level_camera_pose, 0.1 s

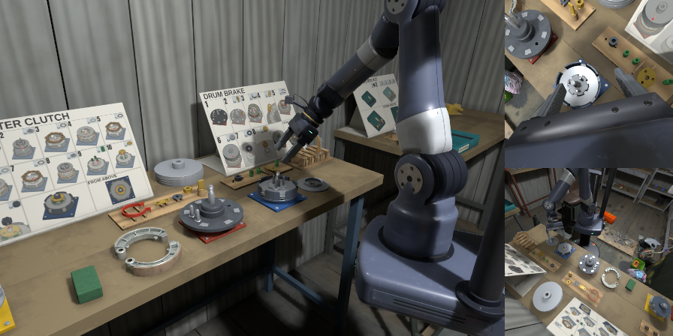R 94 384 1031, -61 79 -5, -15 -6 99, 89. Base. Camera 517, 0 39 92, 100 -1 0
R523596508439579495485494599089 B500500500

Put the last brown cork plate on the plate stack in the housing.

R527596520457590509483482597049
